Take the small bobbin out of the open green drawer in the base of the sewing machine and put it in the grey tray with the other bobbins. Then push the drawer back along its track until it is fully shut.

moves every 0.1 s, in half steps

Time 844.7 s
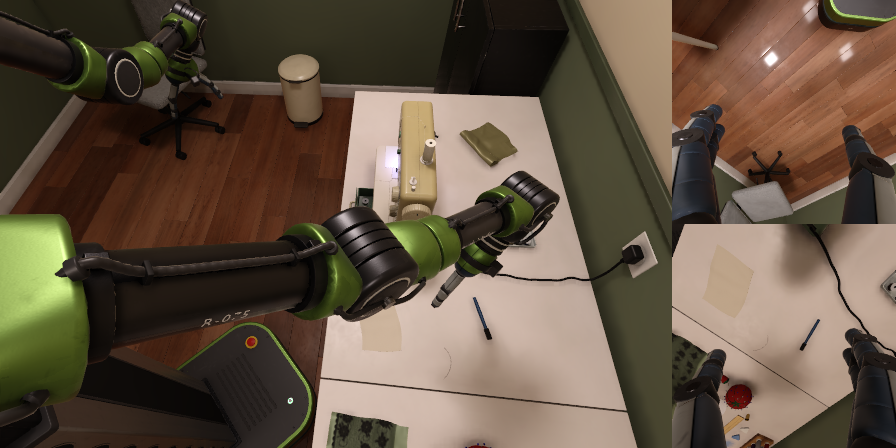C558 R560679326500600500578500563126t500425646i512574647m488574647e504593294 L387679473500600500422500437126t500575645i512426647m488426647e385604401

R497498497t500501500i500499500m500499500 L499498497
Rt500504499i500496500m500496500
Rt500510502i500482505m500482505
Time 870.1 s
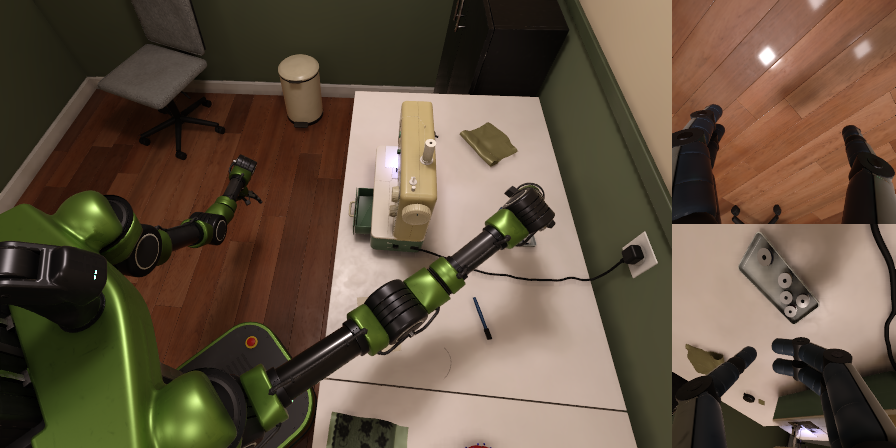C558 R605704386502595532434525429017t500461646i512497638m488494636e523679310 L386821473500600500422500437126t500575645i512426647m488426647e385745401

R440394570497490484500
R436396569497490484500
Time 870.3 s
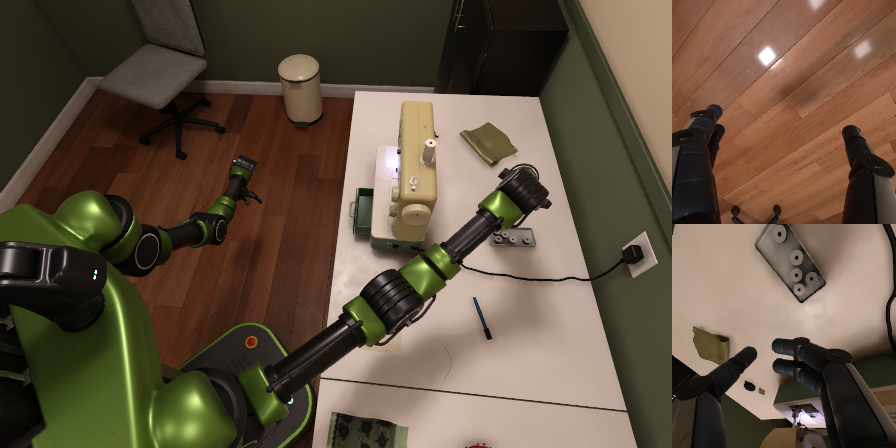C558 R601695393505595531438527427017t500461646i512497638m488494636e521674313 L386821473500600500422500437126t500575645i512426647m488426647e385745401

R432396568497490484500
R427400566497488484500
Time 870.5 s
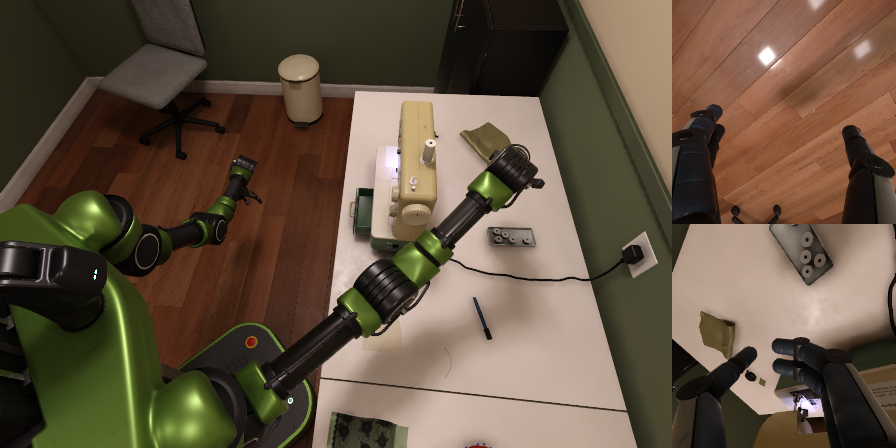C558 R595686399509595530442530424017t500461646i512497638m488494636e518670317 L386821473500600500422500437126t500575645i512426647m488426647e385745401

R423402564496488482500 L501498498
R418404561496488480500
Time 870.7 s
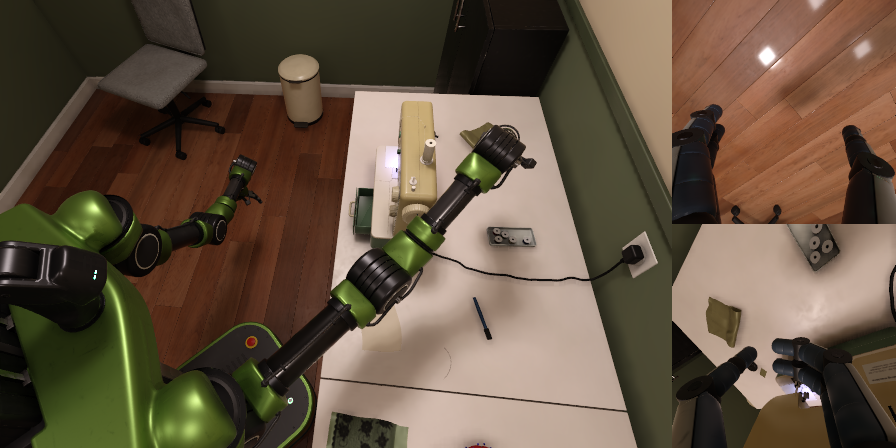C558 R588678405512595530446531422017t500461646i512497638m488494636e514667321 L386821473500600500422500437126t500575645i512426647m488426647e385745401

R413406557496490480500
R405412554496490480500
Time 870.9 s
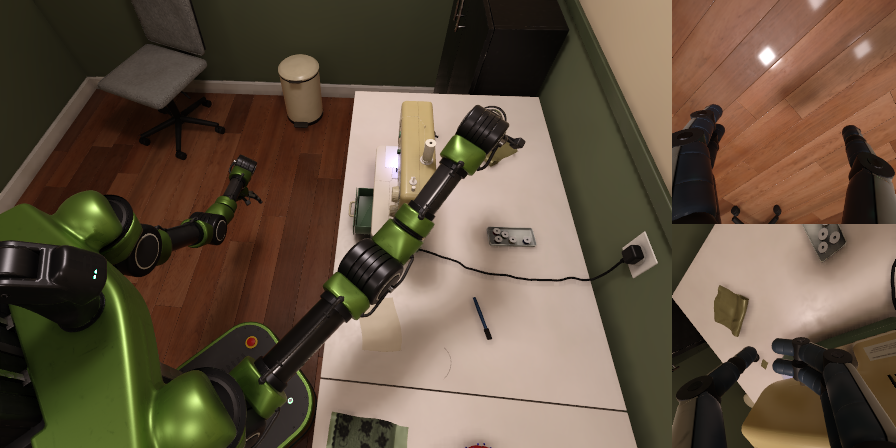C558 R581669410517594529451534420017t500461646i512497638m488494636e510664325 L386821473500600500422500437126t500575645i512426647m488426647e385745401

R400420552496490480500
R391428547497490478500
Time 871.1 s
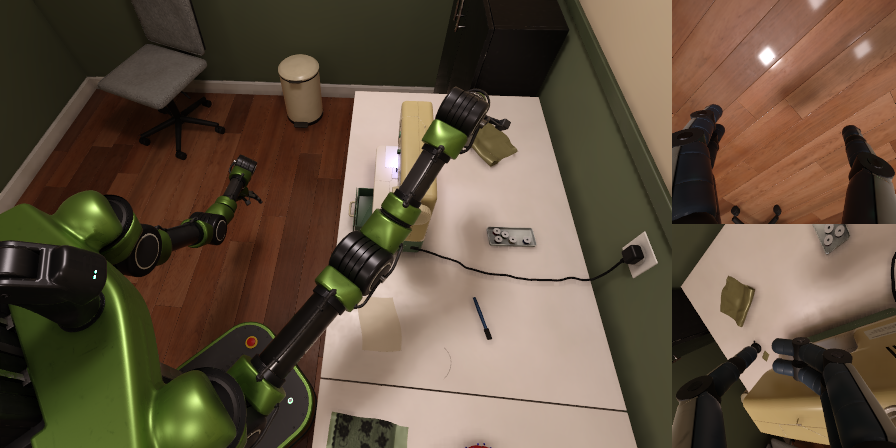C558 R573662415522593528455536418017t500461646i512497638m488494636e505663329 L387821473500600500422500437126t500575645i512426647m488426647e385745401

R384438542495490477500
R374456535495492479500
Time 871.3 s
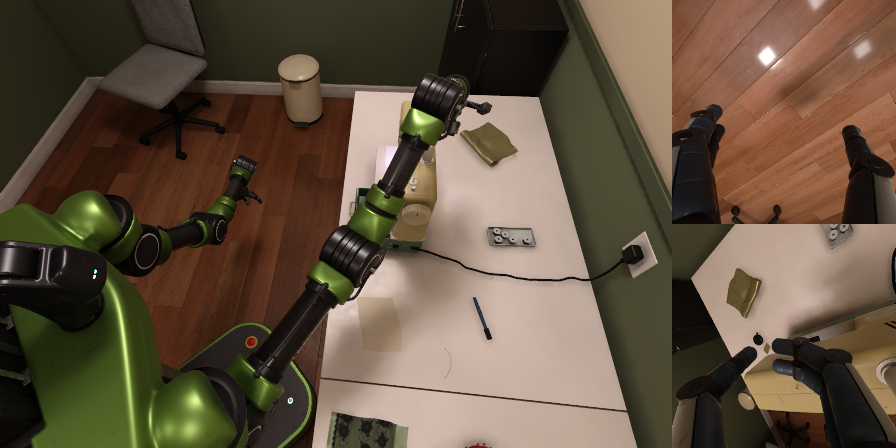C558 R563656420528592528461538416017t500461646i512497638m488494636e500665334 L387821473500600500422500437126t500575645i512426647m488426647e385745401

R368474527492494480500
R364500514491498482500
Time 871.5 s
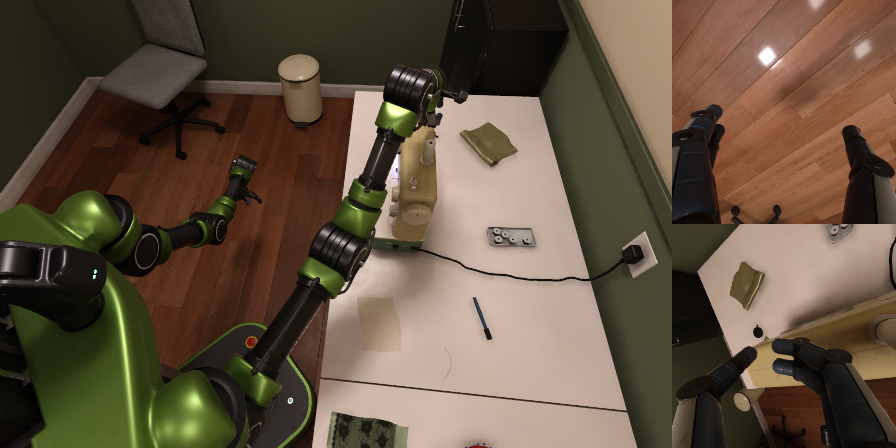C558 R552653422533590527465539415017t500461646i512497638m488494636e494669338 L386821473500600500422500437126t500575645i512426647m488426647e385745401

R366522502491500484500
R372544490488502485500
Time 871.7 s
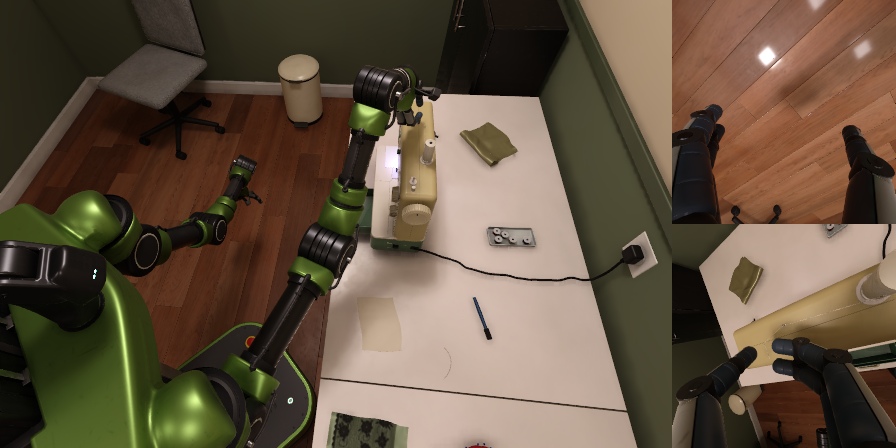C558 R540655423538589525467538414017t500461646i512497638m488494636e487675342 L386821473500600500422500437126t500575645i512426647m488426647e385745401

R378562479486502487500
R388576470483504488500
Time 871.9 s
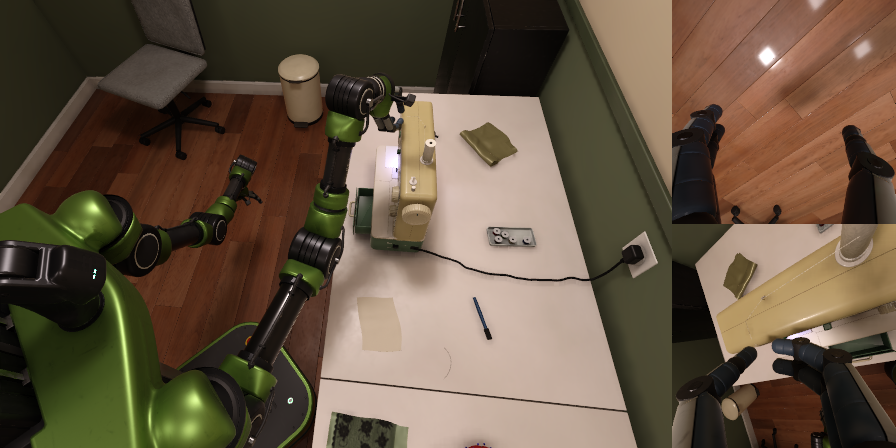C558 R529659422542588522468537413017t500461646i512497638m488494636e480684344 L387821473500600500422500437126t500575645i512426647m488426647e385745401

R394584464481506489500
R402590460480506491500
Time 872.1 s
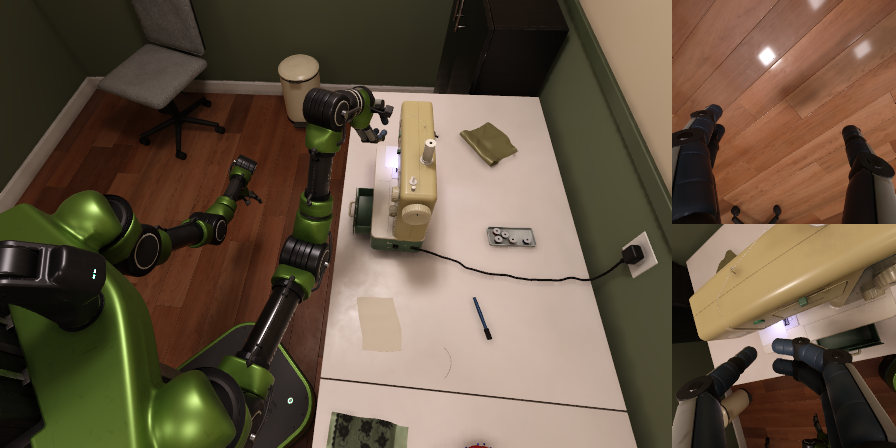C558 R520666419546587517469533411017t500461646i512497638m488494636e473693345 L387821473500600500422500437126t500575645i512426647m488426647e385745401

R407596457477508492500
R411600457474508491500
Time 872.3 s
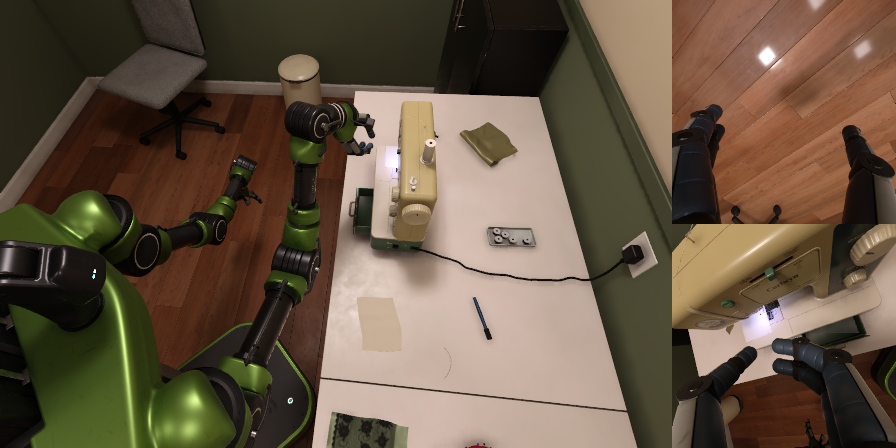C558 R511675416548587511468529410017t500461646i512497638m488494636e466701345 L387821473500600500422500437126t500575645i512426647m488426647e385745401

R416604456472510490500
R422608456472510488500
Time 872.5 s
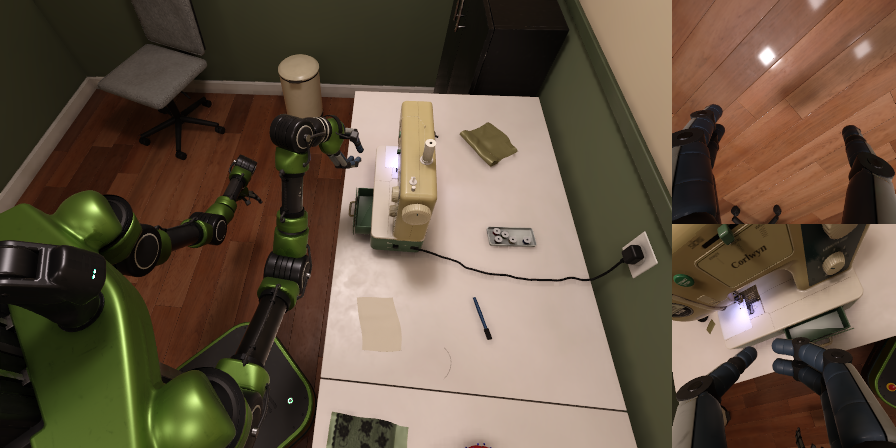C558 R504683412551586502466523409017t500461646i512497638m488494636e460708343 L387821473500600500422500437126t500575645i512426647m488426647e385745401

R426612456471512486500
R435616454471512486500
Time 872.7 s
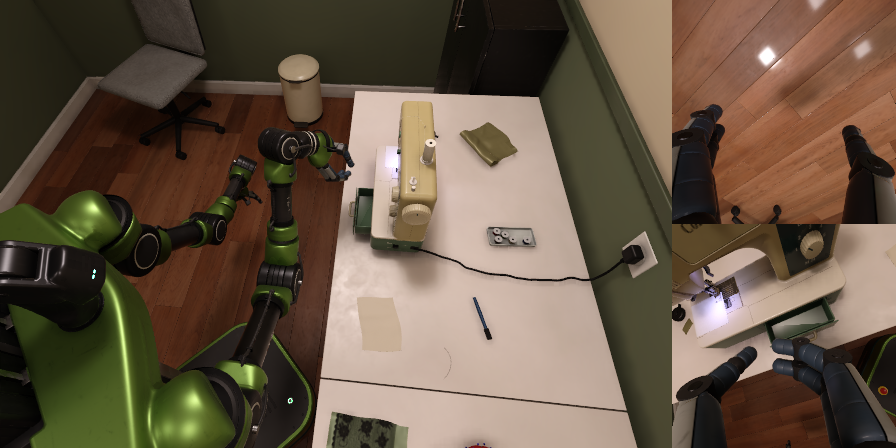C558 R498693408554584494464517408017t500461646i512497638m488494636e454716340 L386821473500600500422500437126t500575645i512426647m488426647e385745401

R444618453472512484500
R457616452474510485500
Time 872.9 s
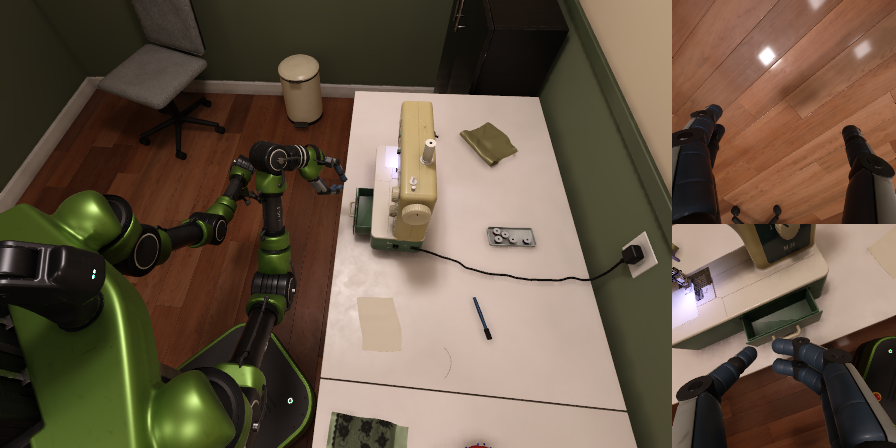C558 R492704404558580485461511408017t500461646i512497638m488494636e449723337 L386821473500600500422500437126t500575645i512426647m488426647e385745401

R468610451477508486500
R481590457482506490500
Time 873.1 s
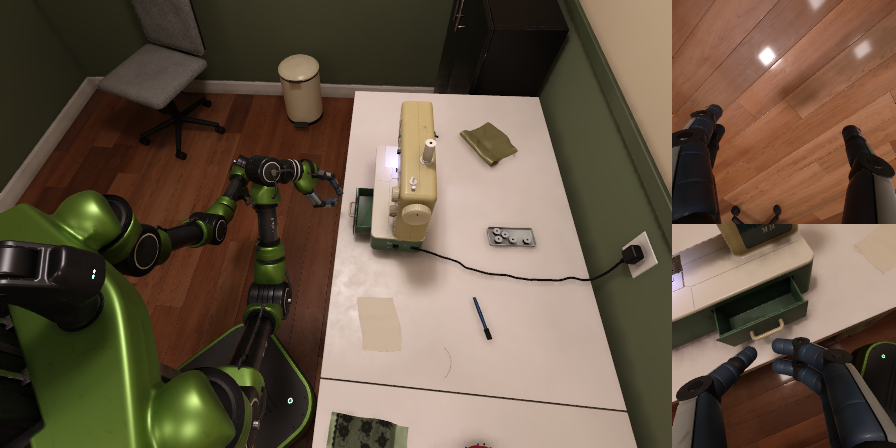C558 R489713400561576478459506409017t500461646i512497638m488494636e446730332 L387821473500600500422500437126t500575645i512426647m488426647e385745401

R491566465488504492500
R495536477
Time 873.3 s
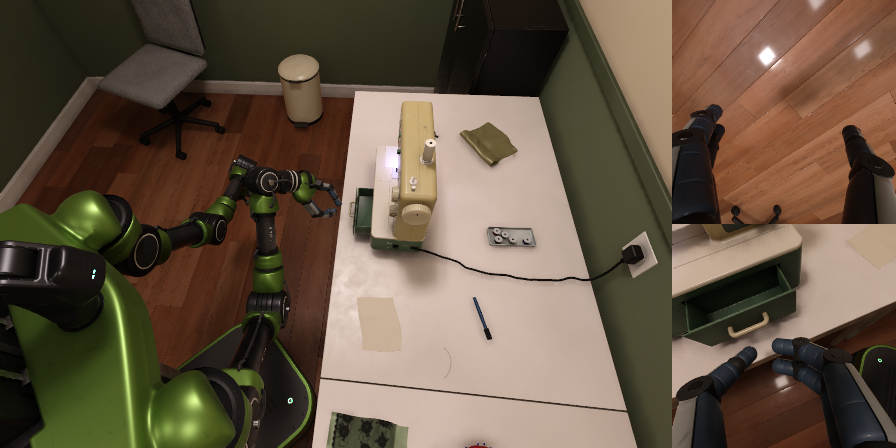C558 R488720396563573474458503409017t500461646i512497638m488494636e445734328 L387821473500600500422500437126t500575645i512426647m488426647e385745401

R498516489
hold
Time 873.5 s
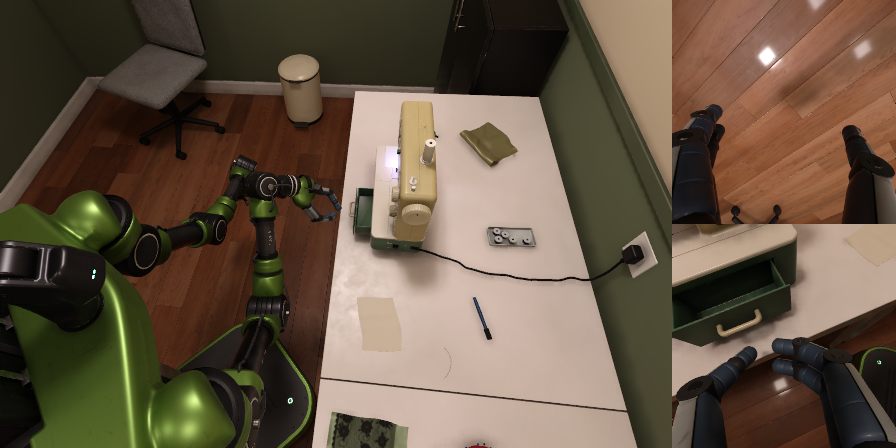C558 R488722395563572473458503409017t500461646i512497638m488494636e445736327 L387821473500600500422500437126t500575645i512426647m488426647e385745401

hold
hold
